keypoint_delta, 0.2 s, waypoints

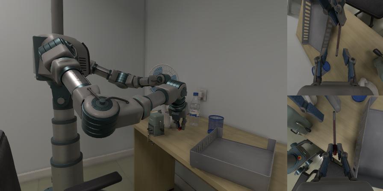R 173 270 766, 23 84 49, 90 1 -43, 13. L 199 245 862, 40 78 -48, -76 58 29, 47. Base. Camera 383, 0 17 99, 100 -1 0

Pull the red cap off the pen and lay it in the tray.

R508495496502500497481500510 L512525492504501502503499502 B500500500
